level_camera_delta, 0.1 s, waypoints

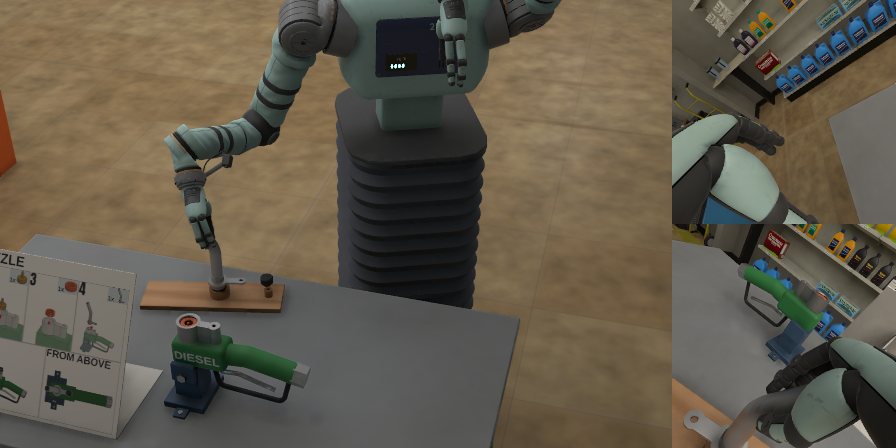R -274 1108 1644, 25 96 -9, -6 -8 -100, 17, tips 12 23 104, 20 51 106, 5 53 105. L 185 680 1529, 0 100 0, -11 0 99, 81, tips 13 10 103, 18 -89 104, 3 -90 105. Base. Camera 1262, -1 55 84, 100 1 0

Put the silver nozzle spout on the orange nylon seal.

R498459468500500500485t501514496i499493498m500493497 L500500500500500500500 B500500500
